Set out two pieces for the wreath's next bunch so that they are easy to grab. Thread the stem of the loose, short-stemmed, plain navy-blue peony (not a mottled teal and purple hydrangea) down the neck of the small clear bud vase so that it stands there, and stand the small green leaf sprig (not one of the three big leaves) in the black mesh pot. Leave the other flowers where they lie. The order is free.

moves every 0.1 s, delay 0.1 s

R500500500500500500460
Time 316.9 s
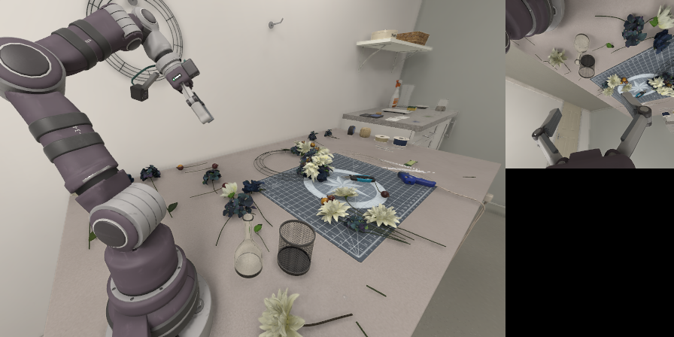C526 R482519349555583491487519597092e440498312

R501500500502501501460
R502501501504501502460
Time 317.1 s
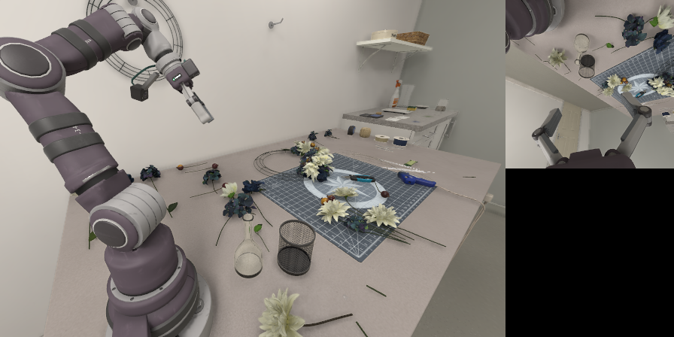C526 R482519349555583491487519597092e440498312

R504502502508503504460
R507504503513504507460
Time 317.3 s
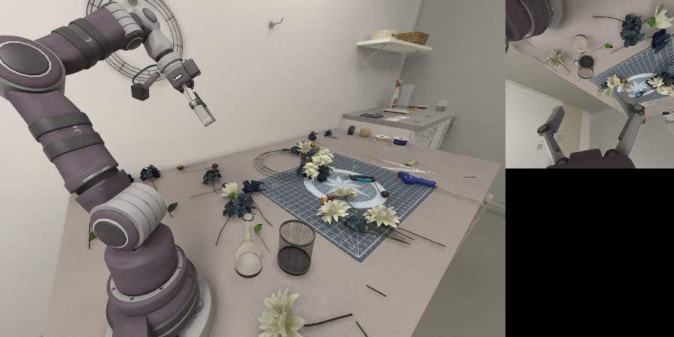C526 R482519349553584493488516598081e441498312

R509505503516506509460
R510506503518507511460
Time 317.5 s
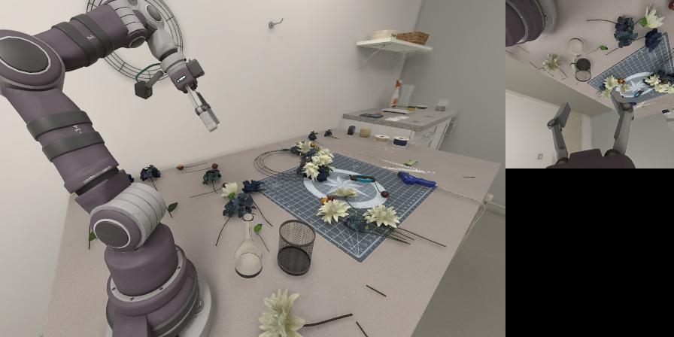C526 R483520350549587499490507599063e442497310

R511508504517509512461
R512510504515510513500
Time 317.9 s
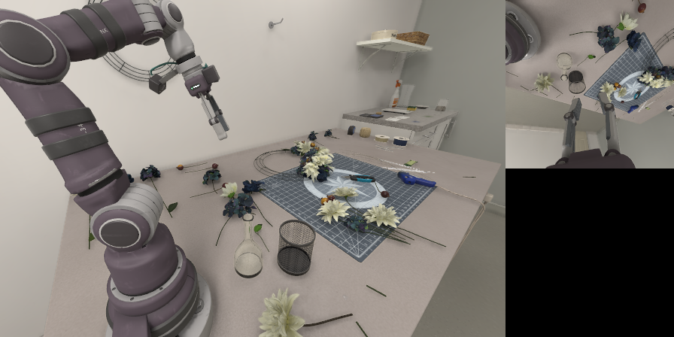C526 R488523351536592513502486599026e448494305

R514515506511512515500
R514518507509513515500
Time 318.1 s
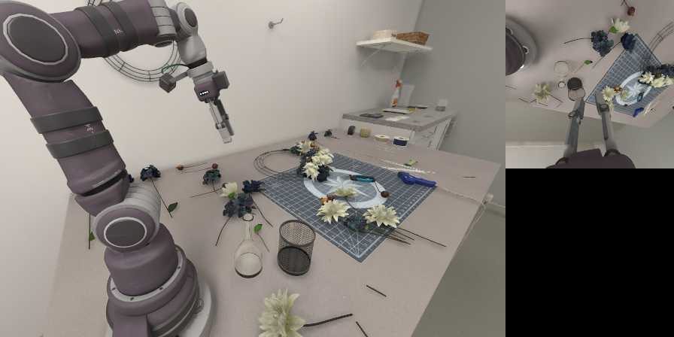C526 R490525352529594518510479597019e452493304

R514521508507514515500
R514523508504515515500
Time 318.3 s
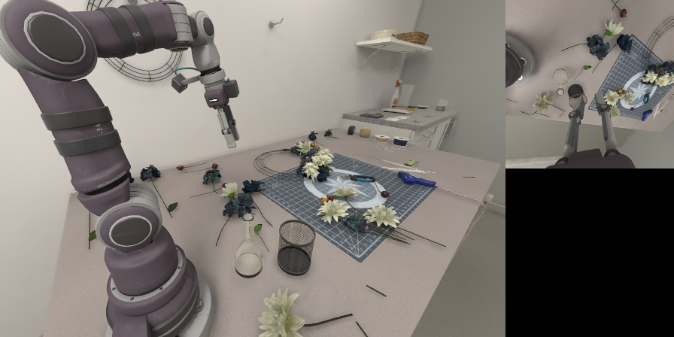C526 R493528353521596521520475595019e457492303

R514525508502516515500
R513528508499516515500
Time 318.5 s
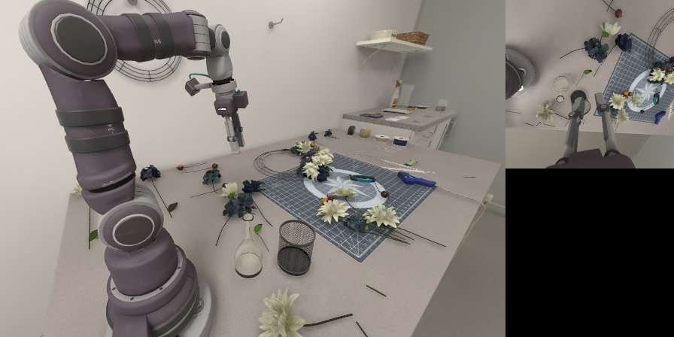C526 R495533355514597521531475592019e461492305

R512530508497517514500
R512533508495517513500
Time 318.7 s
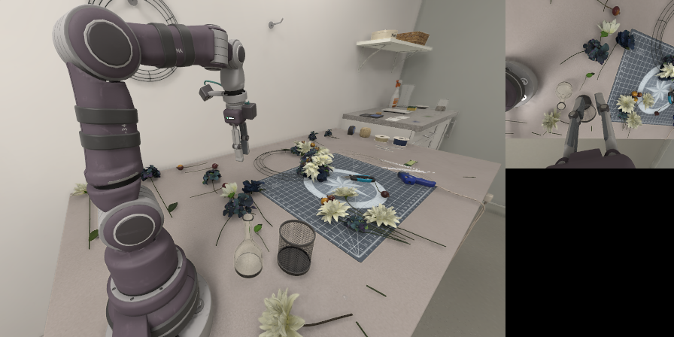C526 R497538356506598520542480588019e465492307

R511535508493517511500
R510537508490517509500
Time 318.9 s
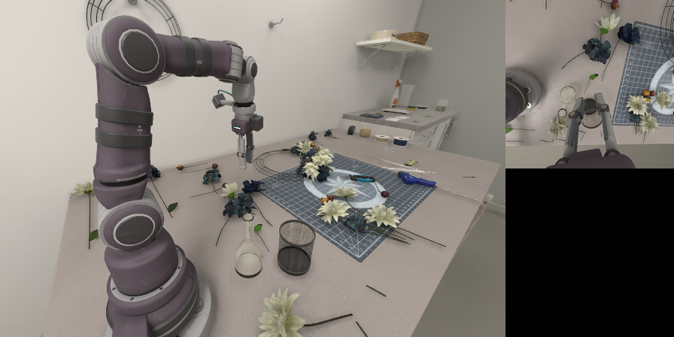C526 R500544358500599516553486584019e470493311

R508538508488517507500
R507539507486516505500
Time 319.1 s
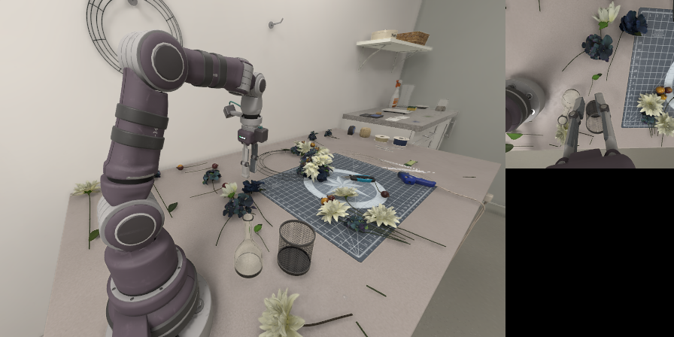C526 R501551359496599510562495578019e475495315

R506540505484515502500
R505540504483514499500
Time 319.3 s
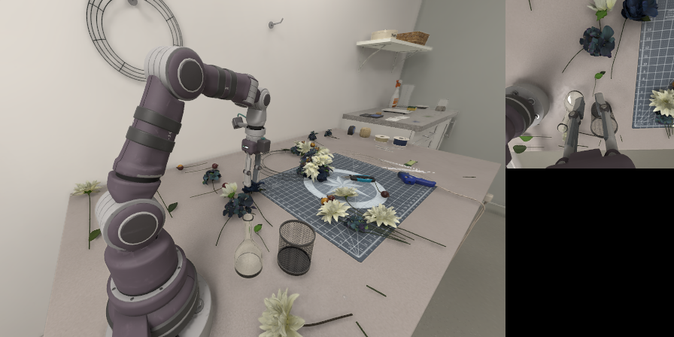C526 R503558360493600501570504572019e479498320

R504540502483513496500
R504538502483511493500
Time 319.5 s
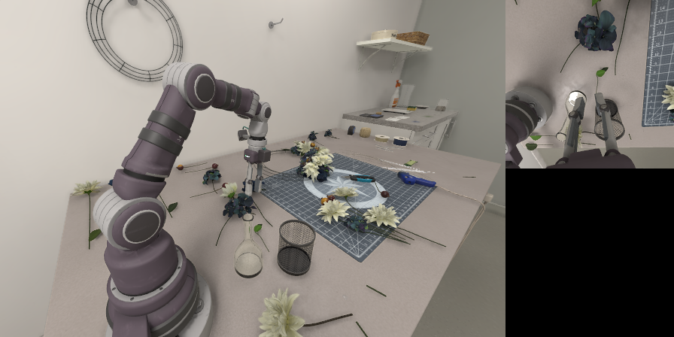C526 R504565361493599491576511564019e481502326

R504537501483509490500
R504535500483508488500
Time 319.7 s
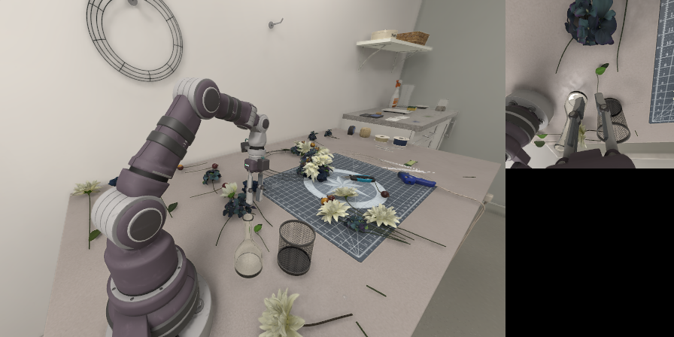C526 R504572361497598481580514558019e481506332

R504533499484506486500
R504530498485504485500
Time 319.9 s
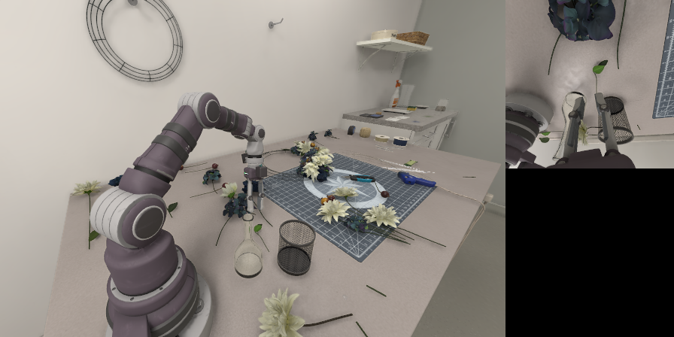C526 R505579361503595470584514552019e480512338

R504528498486502483500
R504525499488501482500
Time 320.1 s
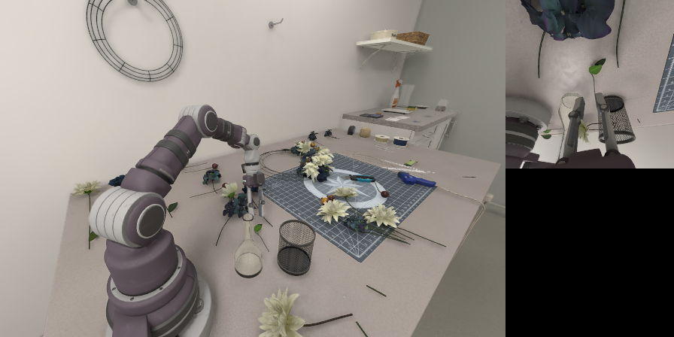C526 R506584361511591461586511549019e478518343

R504520500490500484500
R503514500493499488500
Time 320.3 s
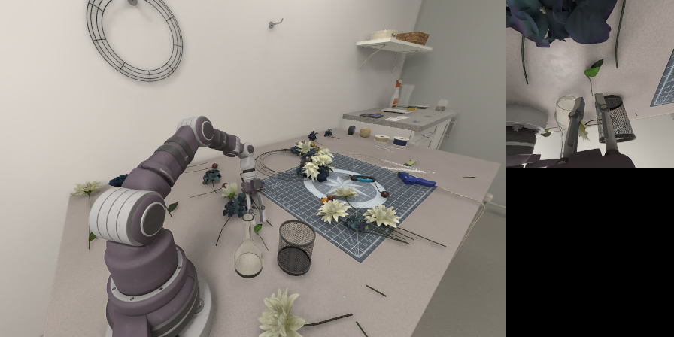C526 R506589360521586454587505548019e475524347

R502508500496499493500
hold
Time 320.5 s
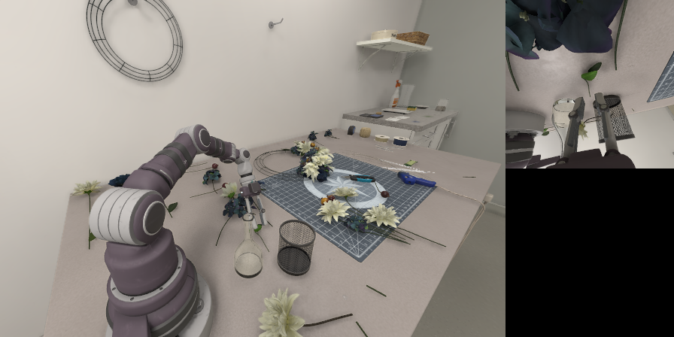C526 R507591360527583450587501549019e472529349

hold
hold
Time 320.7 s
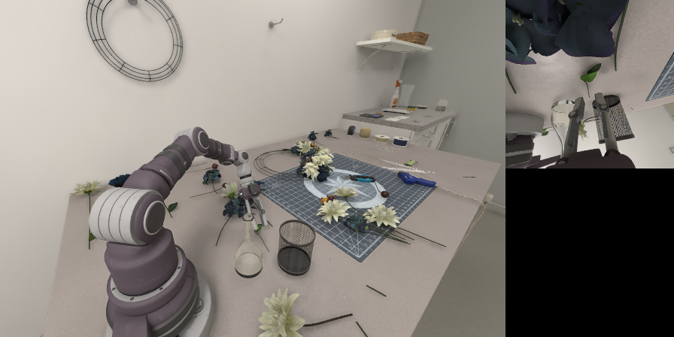C526 R507591360528582450587500549019e472530350

R500506499
R500513499
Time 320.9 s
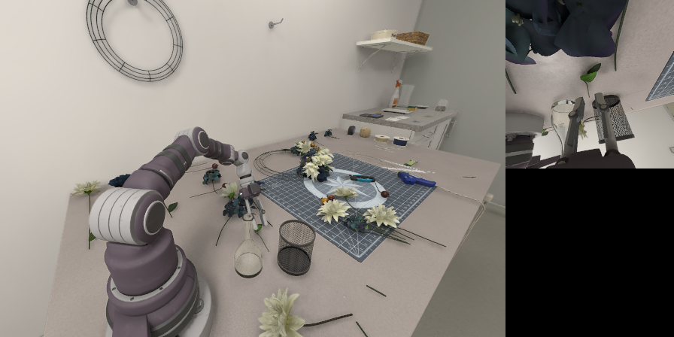C526 R507591360528582450587500549019e471530350

R500517499
R500517499
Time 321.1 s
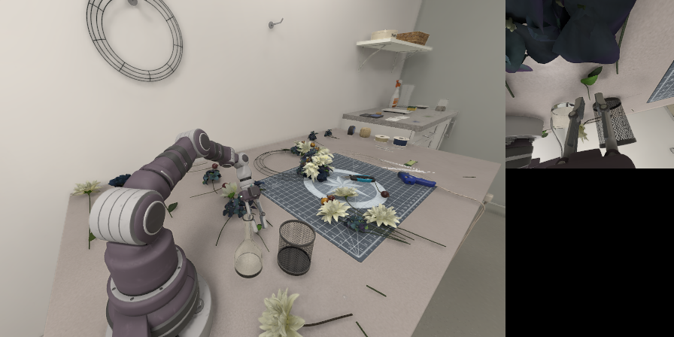C526 R507594360528582450587500549019e472531350

R500514499
R500510500
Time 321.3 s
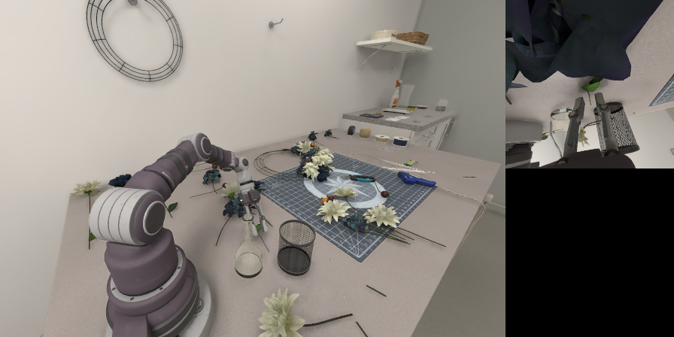C526 R507597360528582450587500549019e472533350

hold
hold
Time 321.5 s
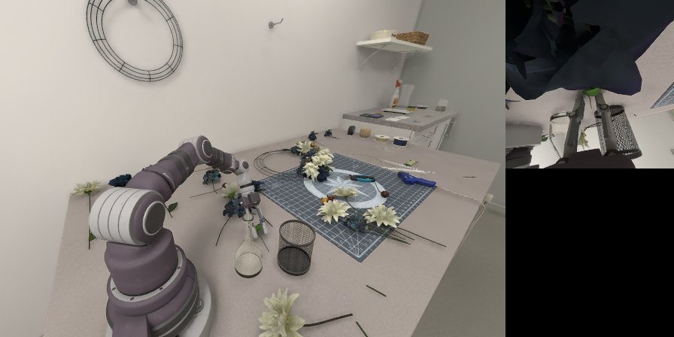C526 R507599360528582450587500549019e473535350

R500502500500500501490
R500502500500500501490
R500502500500500500490
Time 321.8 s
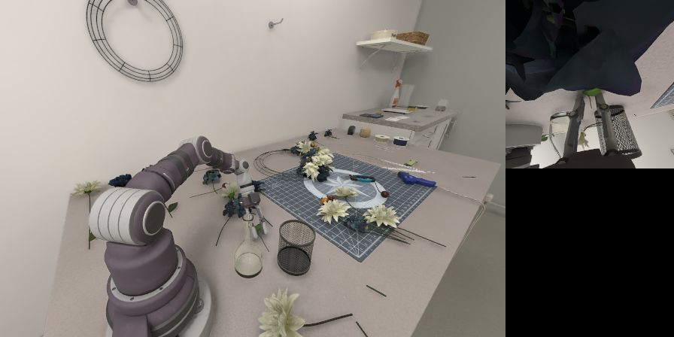C526 R507599360528582450587500549019e473535350

hold
hold
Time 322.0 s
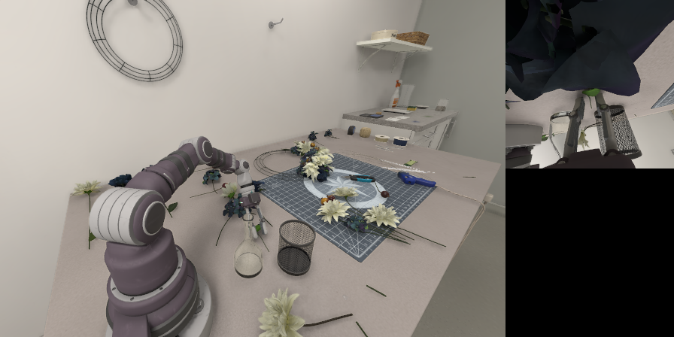C526 R507599360528582450588500548019e473535350

R500502500500499501483
hold
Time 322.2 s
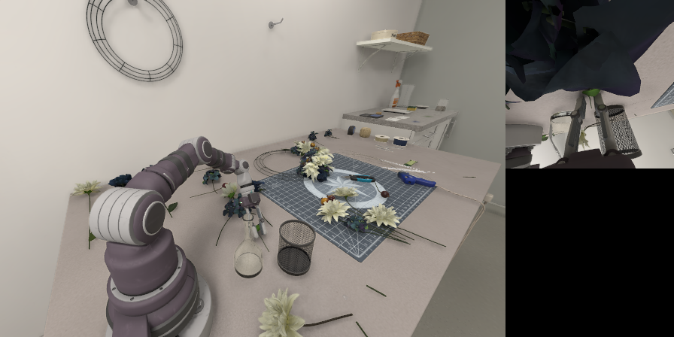C526 R507598360528582449588500548011e473535350

hold
R499502500500500500500
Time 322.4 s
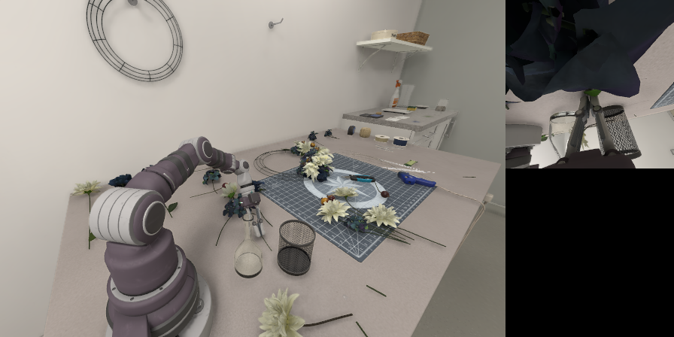C526 R507599360528582450587500549002e473535350

hold
hold
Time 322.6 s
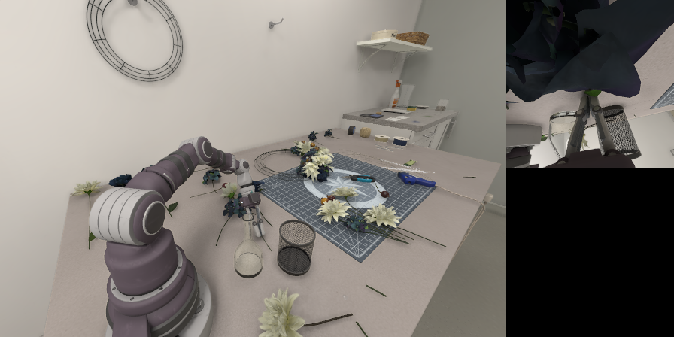C526 R507599360528582450587500549002e473535350

R499495499501500501500
R499488499503500501500
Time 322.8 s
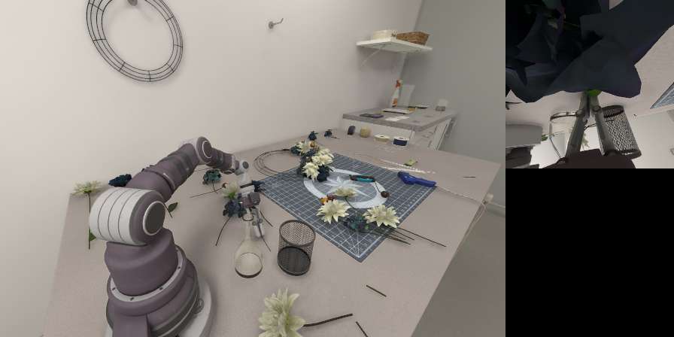C526 R507599360528582450587500549001e473535350

R499478496508502503500
R498473494513503505500
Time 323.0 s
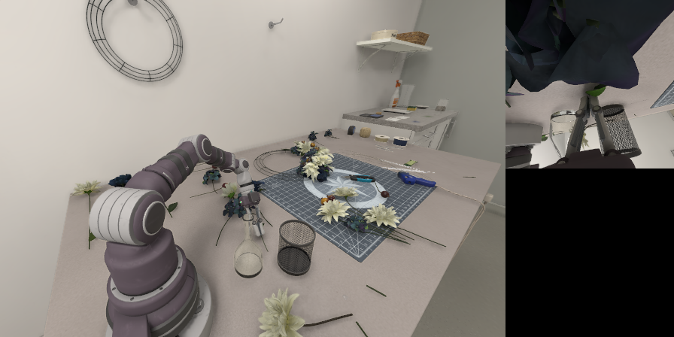C526 R507597360528583451587500549001e473533350

R498469491517504507500
R498468489519504508500
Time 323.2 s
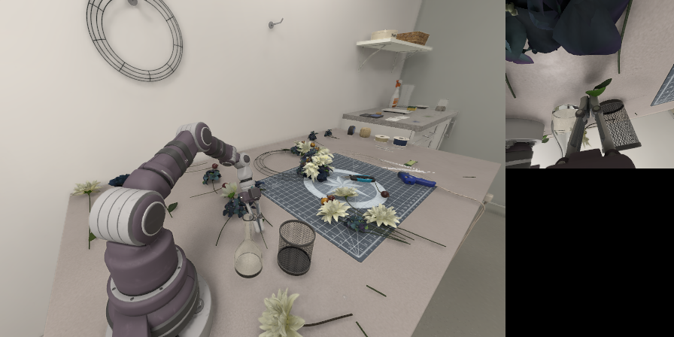C526 R507592359524587456588499547001e474525348

R500468488520504508500
R501468486520504508500
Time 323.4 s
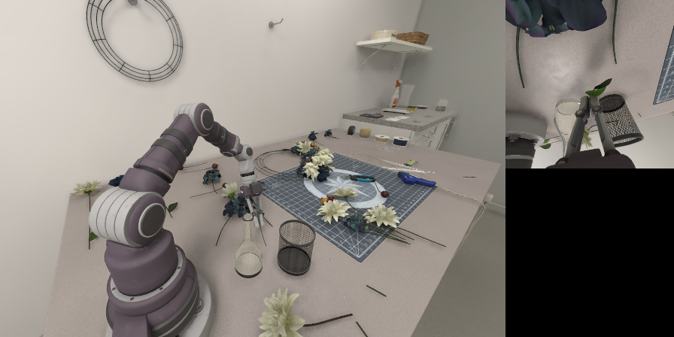C526 R506587357519592467589498545001e476515342

R503469485520504508500
R504469484520505508500
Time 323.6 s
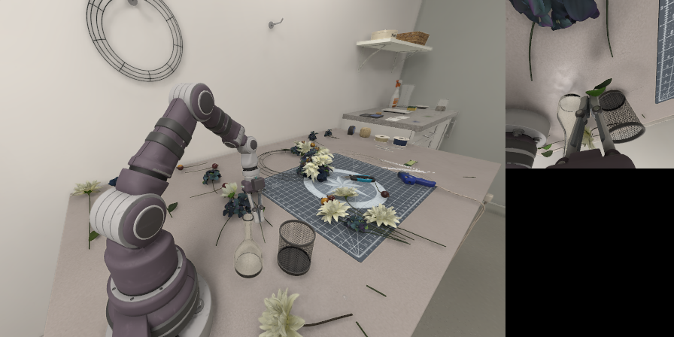C526 R507581355514597478591496542001e478507334

R506470484520505508500
R508471483520504508500
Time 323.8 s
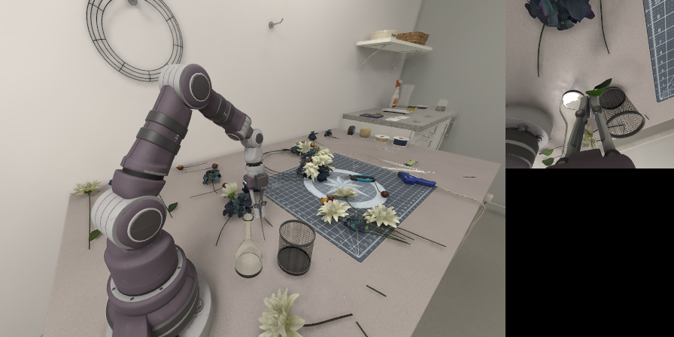C526 R507575352509599491592496539001e479501326

R511473481520504508500
R513475481520504508500
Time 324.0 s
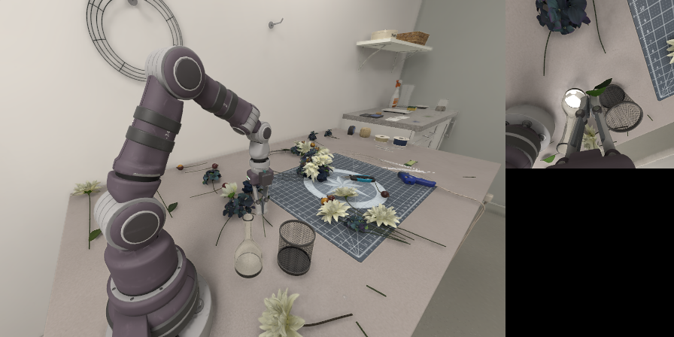C526 R509570349504600503593495536001e478497319

R516477480520505508500
R518479481520505508500
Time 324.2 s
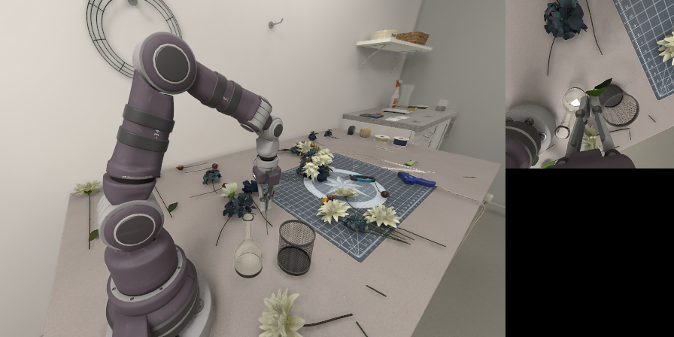C526 R511565346499599516594496533001e478495314

R522482481521504508500
R524486482521504508500
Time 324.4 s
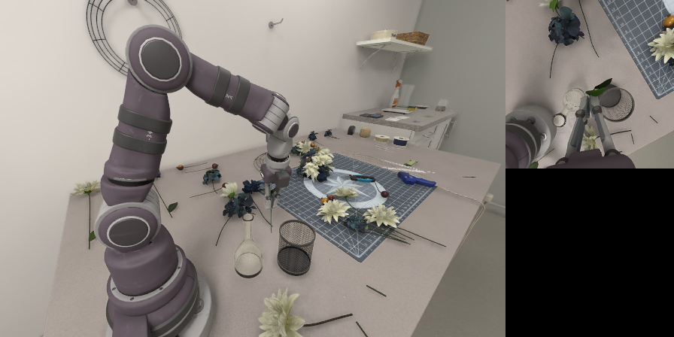C526 R514561342495596528596496529001e479495310

R527492485520504508500
R527497489518504507500
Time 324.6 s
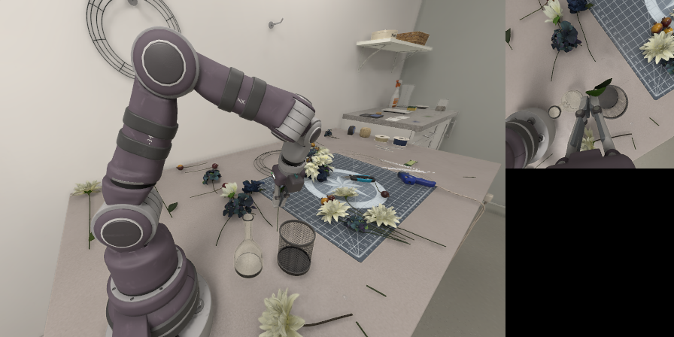C526 R518559339491591540596498527001e483497307

R522501494514503505500
R515502497510502503500
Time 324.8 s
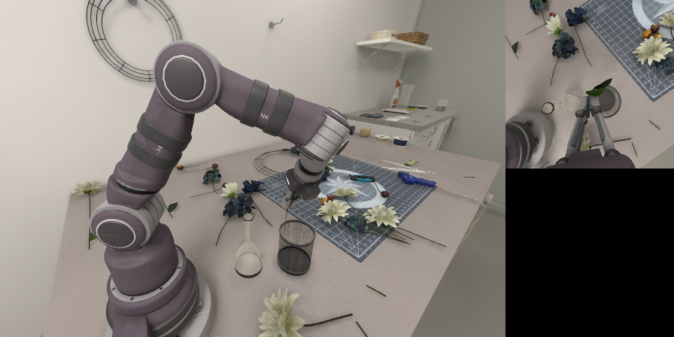C526 R523558337488585551597499524001e490500304

R508502499506501502500
hold
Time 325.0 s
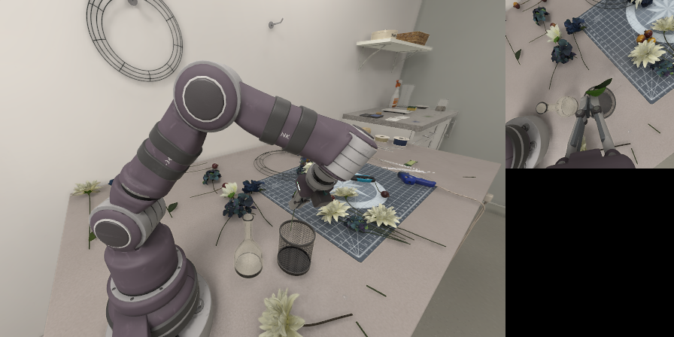C526 R526558336487581557597500522001e494503301

hold
hold
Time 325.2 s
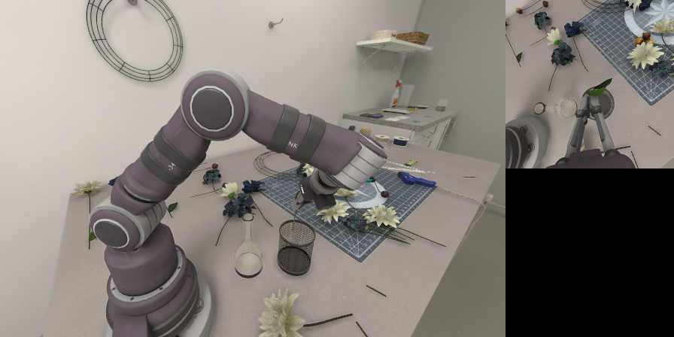C526 R527558336486580559598500522001e495505300

R500506501
R500514501
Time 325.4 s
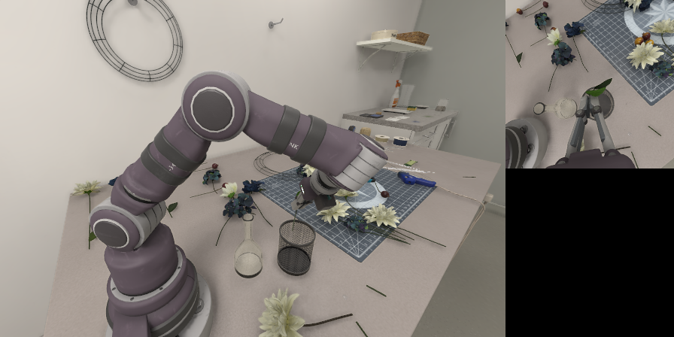C526 R527558336487580559598500522001e495505300

R500525500
R500533499499500500500
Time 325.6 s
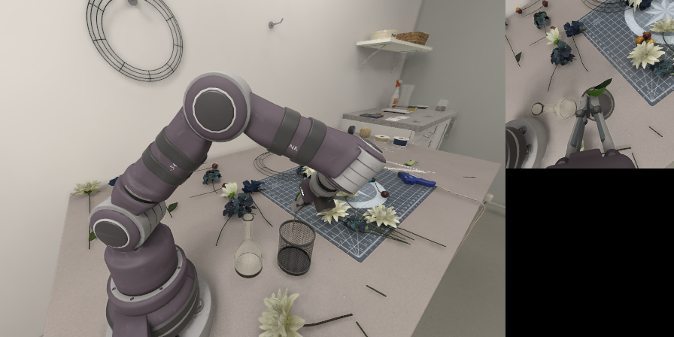C526 R527560336486580559597500522001e495505301

R499535499499500499500
R499533499
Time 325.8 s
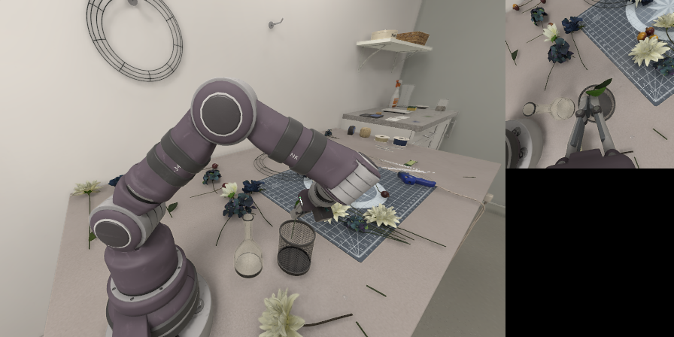C526 R527566336486580559597500522001e497507302

R499526499
R500520499
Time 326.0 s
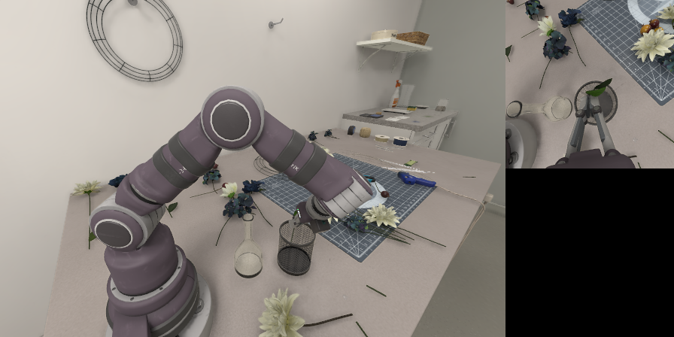C526 R527572336487580559598500522001e499508303

R500515499
R499512499500500500510
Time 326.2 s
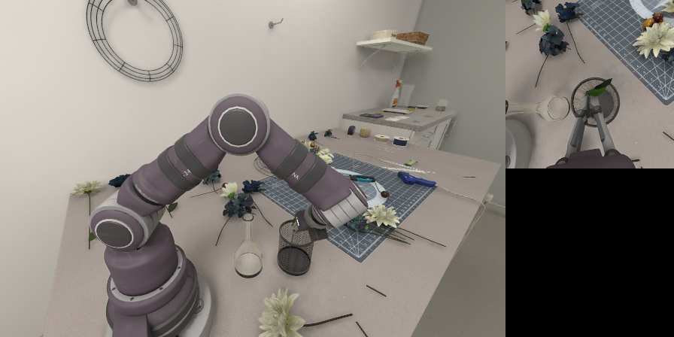C526 R527576336487580559598500522001e500510303

R499508500500500500504
hold
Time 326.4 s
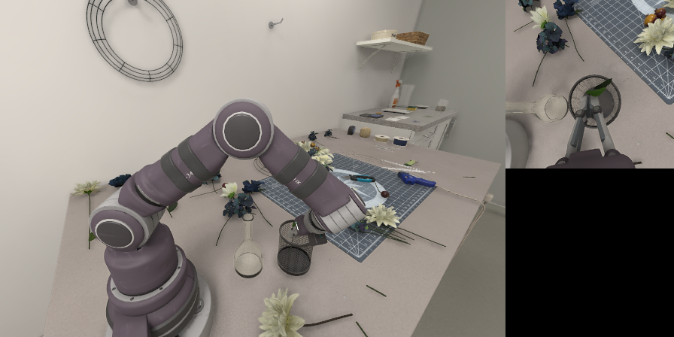C526 R527579336487580559598500522001e501511303

hold
hold
